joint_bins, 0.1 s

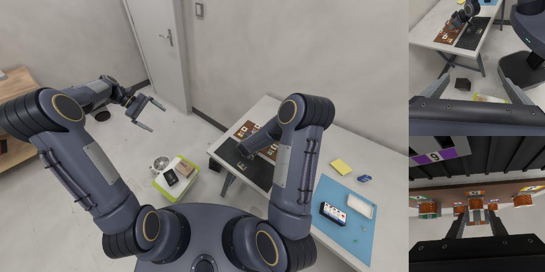R joints -12 50 -13 115 51 -56 157, 560 -278 51, 70 -52 -49, 60 80 0, 47. L joints 12 30 -11 74 29 92 39, 488 259 233, -8 -74 -67, -91 33 -25, 110. Torso joints 481. Camera 49 6 688, 61 4 -79, 7 -100 0

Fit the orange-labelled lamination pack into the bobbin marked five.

127 129 128 126 130 128 127 86 128 128 128 128 128 128 128 255 128
